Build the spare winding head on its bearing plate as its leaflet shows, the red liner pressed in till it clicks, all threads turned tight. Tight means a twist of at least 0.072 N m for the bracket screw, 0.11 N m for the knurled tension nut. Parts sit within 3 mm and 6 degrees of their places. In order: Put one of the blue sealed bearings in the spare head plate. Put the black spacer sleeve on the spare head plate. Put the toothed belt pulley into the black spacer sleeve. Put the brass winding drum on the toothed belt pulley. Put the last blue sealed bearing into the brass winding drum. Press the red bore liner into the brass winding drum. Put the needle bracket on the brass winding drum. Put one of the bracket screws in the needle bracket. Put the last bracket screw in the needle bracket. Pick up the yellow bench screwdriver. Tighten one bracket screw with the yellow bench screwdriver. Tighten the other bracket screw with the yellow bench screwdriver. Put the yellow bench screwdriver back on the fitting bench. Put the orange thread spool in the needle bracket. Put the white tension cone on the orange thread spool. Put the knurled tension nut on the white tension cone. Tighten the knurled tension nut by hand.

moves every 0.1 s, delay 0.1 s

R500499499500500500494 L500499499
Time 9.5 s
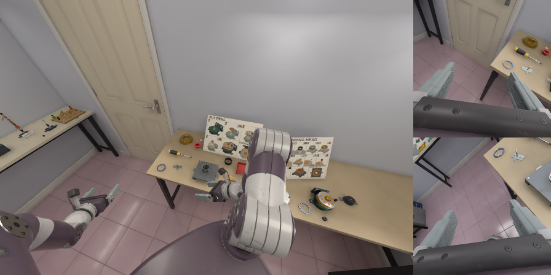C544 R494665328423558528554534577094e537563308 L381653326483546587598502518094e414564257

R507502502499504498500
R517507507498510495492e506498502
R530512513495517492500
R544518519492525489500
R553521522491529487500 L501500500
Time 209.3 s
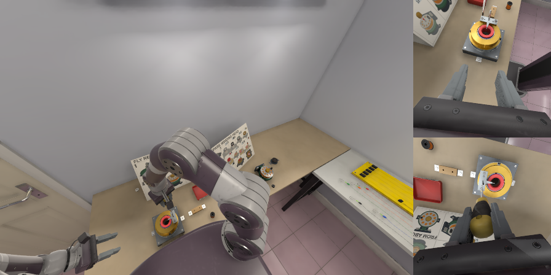C544 R452671318500600500433500425032e488557298 L402684281555572542556506417050e391577250

hold
R502499500500478500500
R503499501500456500500
R504499502501447500500
R504499502501447500500
R503499502501446500500
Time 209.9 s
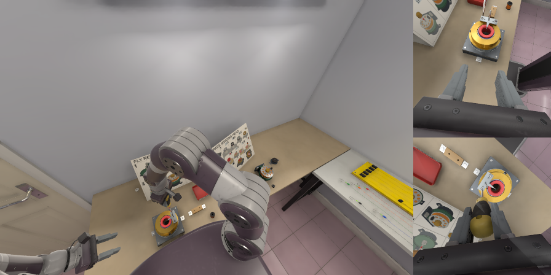C544 R452671319500600500487500401032e488556299 L402684281555572542556506417050e391577250

R502499502501446500500
R501499503501447500500
R501499503501450500500
R501499501501468500500
R501499500500488500500
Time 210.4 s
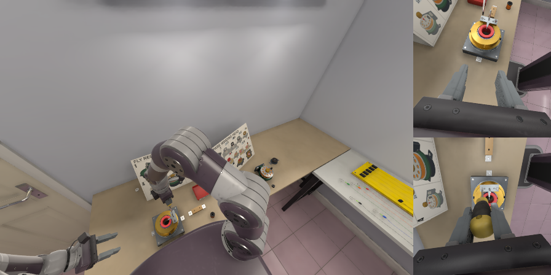C544 R452671320500600500572500430032e488557300 L402685281555572542556506417050e391577250

R501499499500498500500
hold
hold
R502500500
R502501500
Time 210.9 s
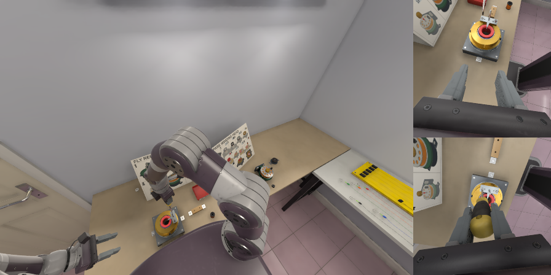C544 R452671320500600500575500433032e488557300 L402685281555572542556506417050e391577250

R502503500
R501504500
R501505499
R501505499
R501504500
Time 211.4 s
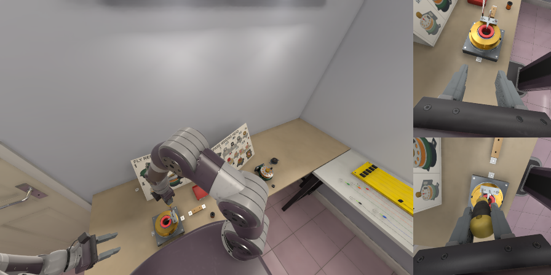C544 R452673320500600500575500433032e487558300 L402685281555572542556506417050e391577250

R502504500
R502499499
hold
hold
hold
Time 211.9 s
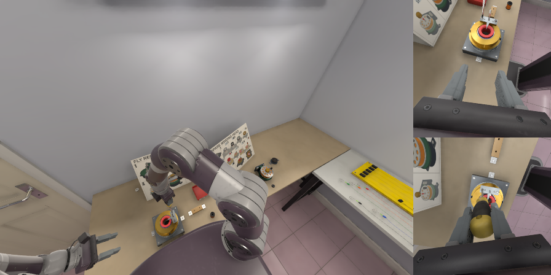C544 R452674320500600500575500433032e487558300 L402685281555572542556506417050e391577250

R502499500
hold
R502499500500501500500
R502500499500508500500
R501501499500515499500
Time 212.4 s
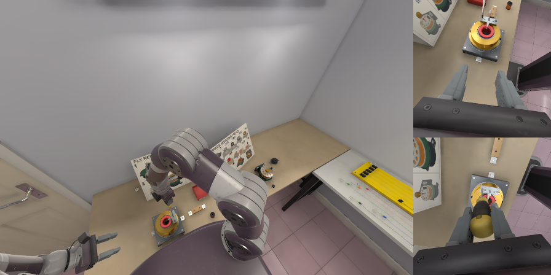C544 R452674320500600500573500432032e487558301 L402684281555572542556506417050e391577250

R501501499500518499500
R502501499500519500500
R503501499500519500500
R502501499500519500500
R502501499500519500500
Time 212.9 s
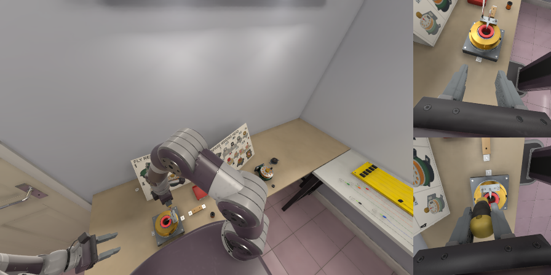C544 R452674320500600500547500412032e486558300 L402685281555572542556506417050e391577250

R502501499500519500500
R502501499500519500500
R501501499500519500500
R501501499499519500500
R501501499499519500500
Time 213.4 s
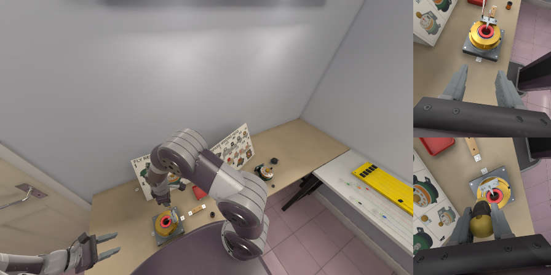C544 R452674320500600500515500401032e486558300 L402685281555572542556506417050e391577250

R501501499500519500500
R501501498500519500500
R501501498500519501500
R502501499499519501500
R501501499499519501500
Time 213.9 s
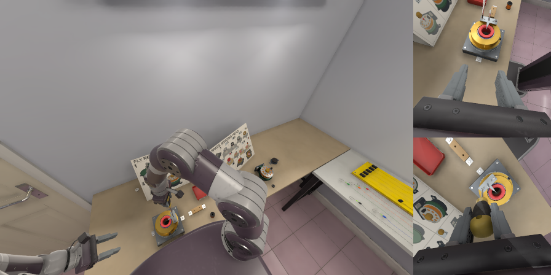C544 R452674319500600501480501402032e486558300 L402685281555572542556506417050e391577250

R501500499499519500500
R500500499500519500500
R500500499500519500500
R501500499500518501500
R501500499499518501500
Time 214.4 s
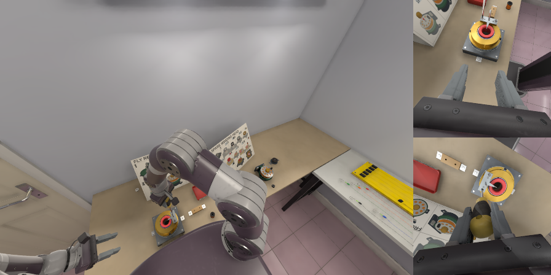C544 R452674319501600501448501414032e486559300 L402685281555572542556506417050e391577250

R500500499499519501500
R500500499500519500500
R500500499500518501500
R500500499500518501500
R500500499500519501500
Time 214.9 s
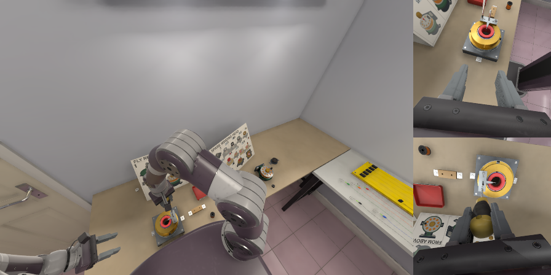C544 R452674319501600500423501437032e486559300 L402685281555572542556506417050e391577250

R500500499499519501500
R500500500499518501500
R500500499500518501500
R500500499500519501500
R500500499500519501500
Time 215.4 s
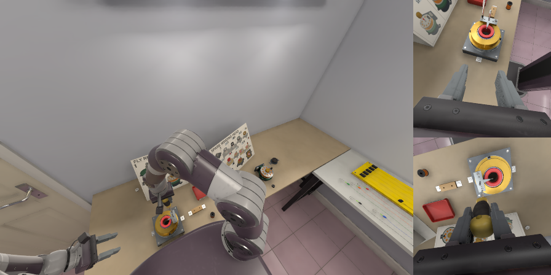C544 R451674318501600501406501466032e485559299 L402685281555572542556506417050e391577250

R500500500499519501500
R500500500499519501500
R500500500500519501500
R500500499500517501500
R500500500500513501500
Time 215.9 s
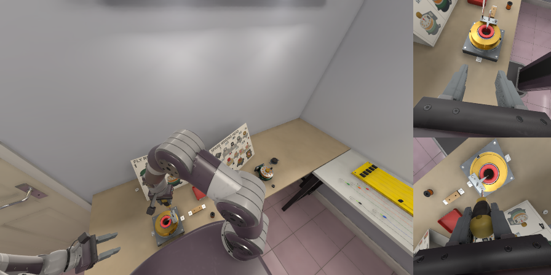C544 R451674318501600500400501500032e485559300 L402685281555572542556506417050e391577250

R501500500500509501500
R502499500500499500500
hold
hold
hold
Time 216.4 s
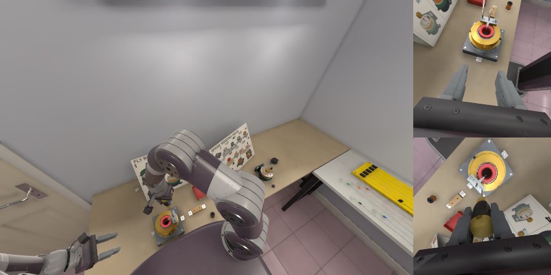C544 R451674318501600500400501506032e485559300 L402685281555572542556506417050e391577250

hold
R502496499
R502492499
R501489499
R502489500500496500500
R507493500500476500500
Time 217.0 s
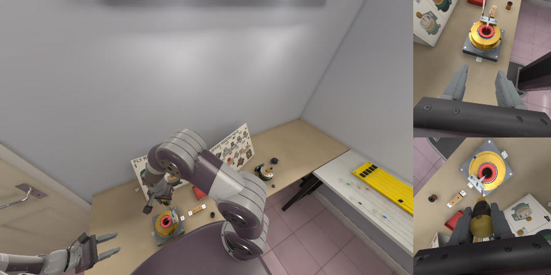C544 R451671318501600500400501506032e487557299 L402684281555572542556506417050e391577250

R513497500500455500500
R515499498500444500500
R516499495500442499500
R515499491500442499500
R513499489500442499500
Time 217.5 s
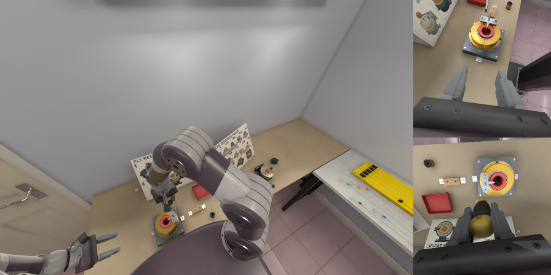C544 R457670317501600500430501428032e491554297 L402684281555572542556506417050e391577250

R510499488500441500500
R508499487500441500500
R504499487500441500500
R501500488500442499500
R497499490500442499500
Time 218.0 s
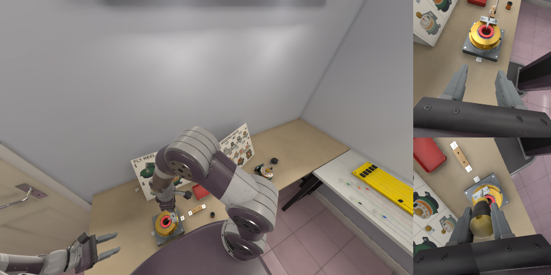C544 R460670311501600500530500404032e492553294 L402684281555572542556506417050e390577250

R495499493500446500500
R496499496499466500500
R499499498500488501500
R501499500500498501500
hold
